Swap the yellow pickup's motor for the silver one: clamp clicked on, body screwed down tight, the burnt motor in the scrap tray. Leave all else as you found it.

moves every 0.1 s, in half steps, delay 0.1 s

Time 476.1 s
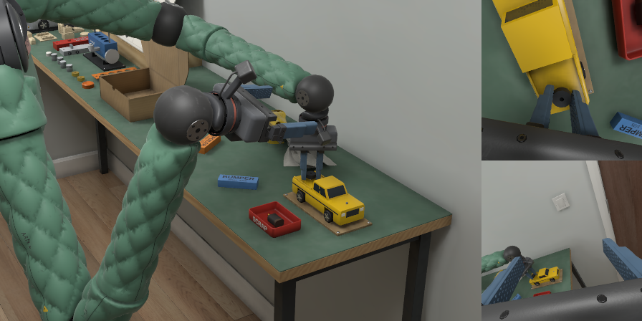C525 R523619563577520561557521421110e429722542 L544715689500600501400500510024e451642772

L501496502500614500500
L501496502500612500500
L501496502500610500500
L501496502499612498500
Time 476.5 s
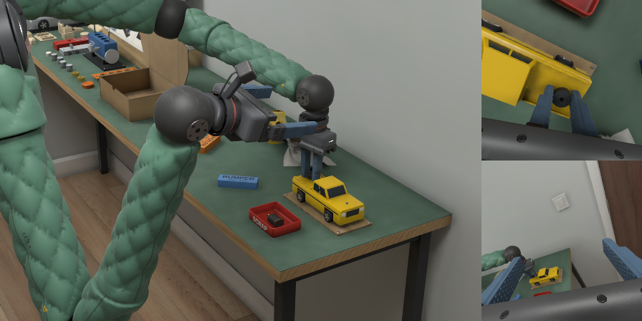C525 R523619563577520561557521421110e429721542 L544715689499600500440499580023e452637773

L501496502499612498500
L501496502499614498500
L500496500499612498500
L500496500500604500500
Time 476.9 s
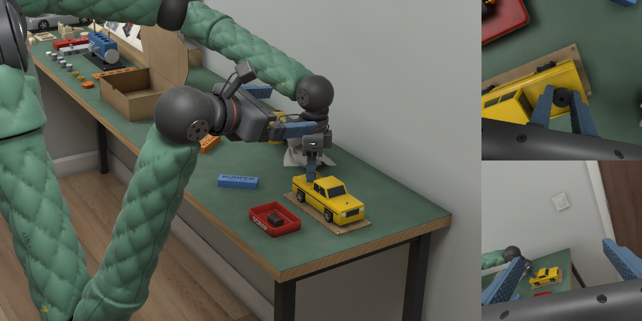C525 R523619563577520561557521421110e429721542 L544715689499600501517500598023e454631773

L500496500498568501500
hold
L500496500499506498500
hold
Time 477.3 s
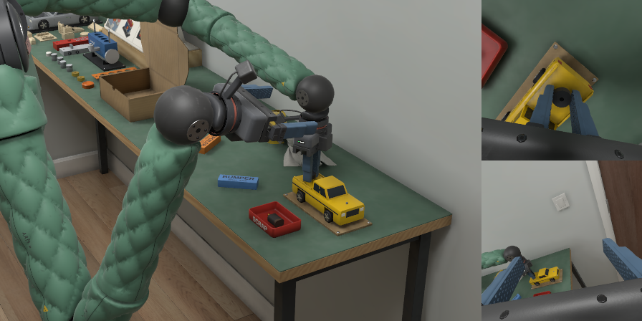C525 R523619563577520561557521421110e429721542 L544715689499600501554500584023e455629773

hold
L498496501500500500500
hold
hold
hold
L497496502
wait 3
L498496501500500500510
L498496501500496500500
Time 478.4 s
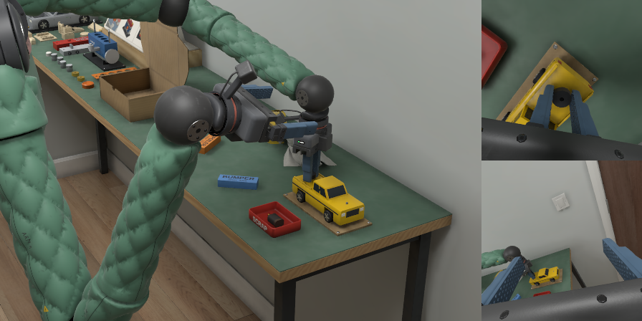C525 R523619563577520561557521421110e429721542 L544715689499600501554500584023e455628773

L500496500499486498500
L500498500499450498500
L498498501500412500500
L497498499500394500500
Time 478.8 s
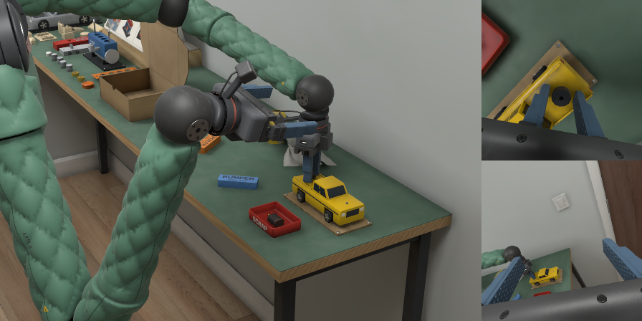C525 R523619563577520561557521421110e429721542 L544715689500600500539500592033e455629773

L497498499500390500500
L498498501500392500500
L498496501500390500500
L497496502499388498500
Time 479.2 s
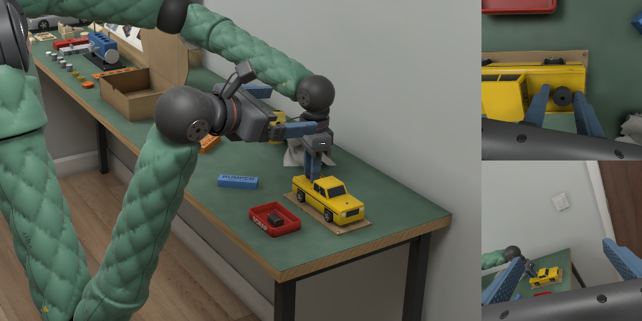C525 R523619563577520561557521421110e429721542 L544715689499600500462499593033e454634773

L497498502502390499500
L498498501502392499500
L497498499500392500500
L497496502500392500500
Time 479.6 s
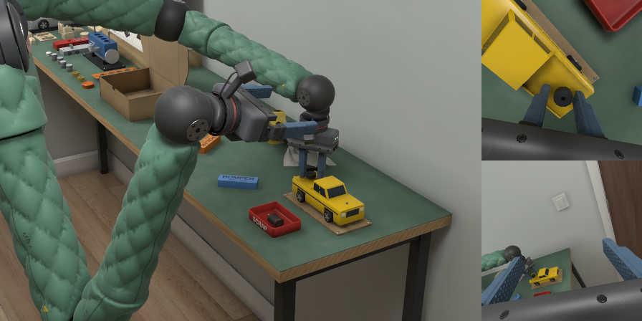C525 R523619563577520561557521421110e429721542 L544715689499600500406499534033e452639772

L497496502500390500500
L496498500501388497500
L498498501502390499500
L498498501500390500500
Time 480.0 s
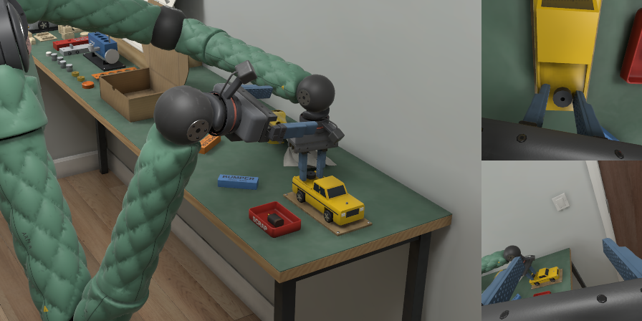C525 R523619563577520561557521421110e429721542 L544715689499600500410500456033e450645772

L498496501500392500500
L497498502502390499500
L498498501502390499500e492542479
L498498501502390499500
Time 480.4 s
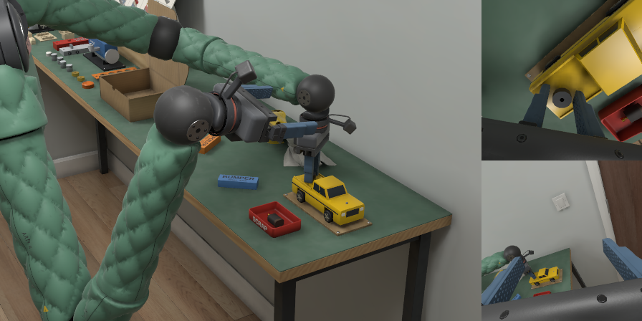C525 R523619563577520561557521421110e429721542 L544715689499600500471500404033e447652770

L497498502500390500500
L498496501500392500500
L497498499502390499500
L497496499502392499500
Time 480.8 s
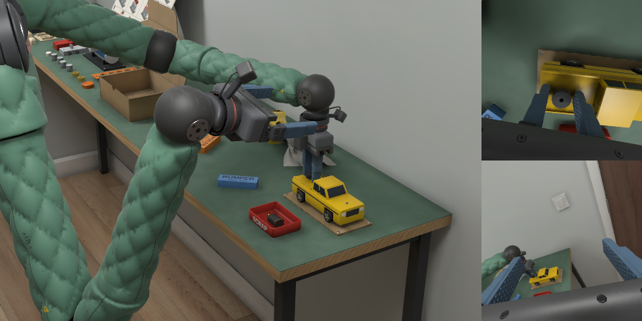C525 R523619563577520561557521421110e429722542 L544715689499600500551500414033e445660767

L497498502500392500500
L497498502500390500500
L497498502502388499500
L498496501502392499500
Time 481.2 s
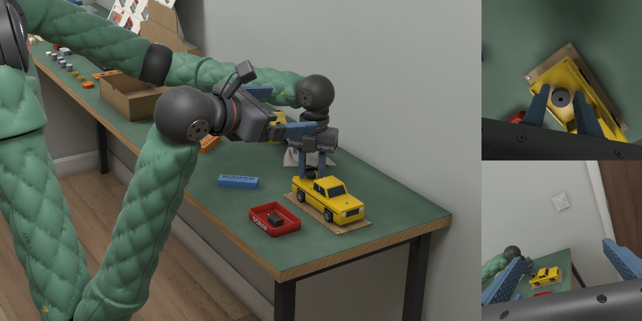C525 R523619563577520561557521421110e429722542 L544715689499600500598501478033e442668763

L497498499500398500500
L497498502500434500500
hold
hold
